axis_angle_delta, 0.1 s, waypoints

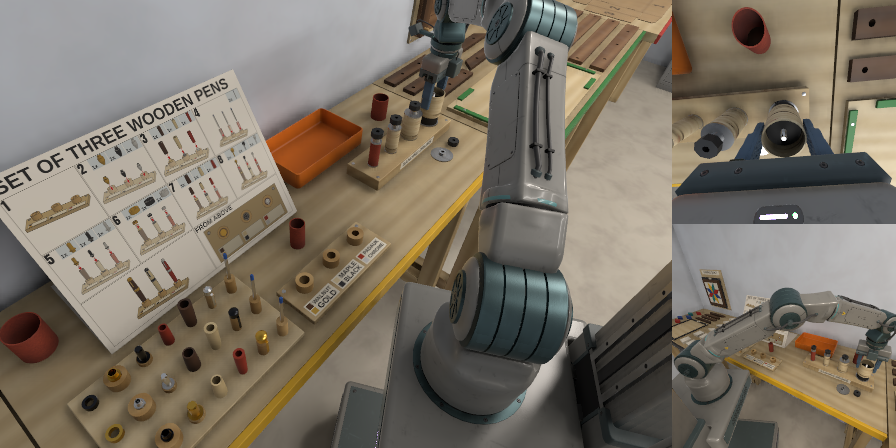R 175 -666 953, 0 -1 -100, -44 -90 1, 54. Base. Camera 217 312 1495, 12 -67 -73, -97 -23 5

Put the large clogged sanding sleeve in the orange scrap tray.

position: 0.0 0.0 5.0; rotation: 0.39 0.73 -0.56 0.4; gripper: 5.1
base: 0.0 0.0 0.0
